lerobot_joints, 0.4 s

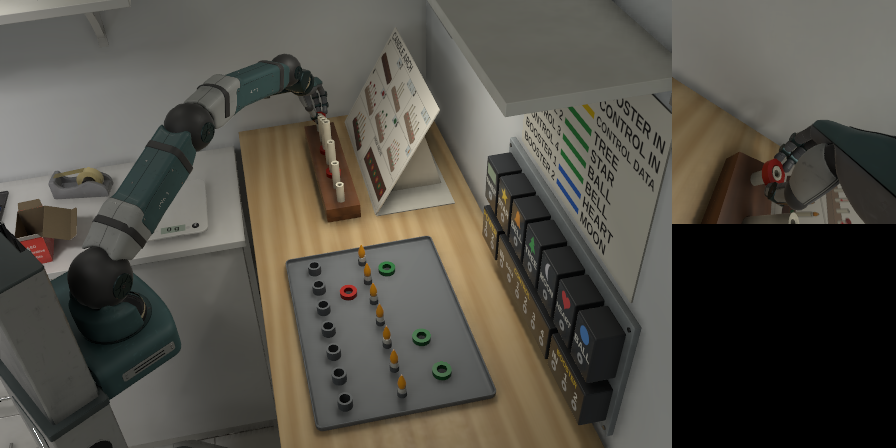R joints -18 60 45 32 -18, 817 252 90, 18 -14 -97, 84 54 8, 26, tips 15 25 124, 24 68 125, 6 64 124. Torso joints 568. Base. Camera -260 -1078 1131, 49 59 -64, 73 -68 -7
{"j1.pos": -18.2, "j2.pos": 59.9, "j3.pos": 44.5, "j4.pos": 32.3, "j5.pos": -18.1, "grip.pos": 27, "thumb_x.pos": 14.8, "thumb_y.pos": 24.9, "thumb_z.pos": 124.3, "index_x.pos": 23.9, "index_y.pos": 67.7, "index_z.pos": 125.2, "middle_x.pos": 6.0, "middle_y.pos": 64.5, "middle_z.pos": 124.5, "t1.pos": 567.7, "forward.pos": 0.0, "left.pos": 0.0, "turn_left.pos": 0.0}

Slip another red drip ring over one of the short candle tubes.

{"j1.pos": -18.1, "j2.pos": 64.8, "j3.pos": 35.0, "j4.pos": 40.5, "j5.pos": -19.2, "grip.pos": 12, "thumb_x.pos": 16.0, "thumb_y.pos": 34.8, "thumb_z.pos": 122.2, "index_x.pos": 22.9, "index_y.pos": 62.1, "index_z.pos": 124.0, "middle_x.pos": 5.9, "middle_y.pos": 60.9, "middle_z.pos": 123.4, "t1.pos": 567.6, "forward.pos": -0.1, "left.pos": 0.0, "turn_left.pos": 0.0}
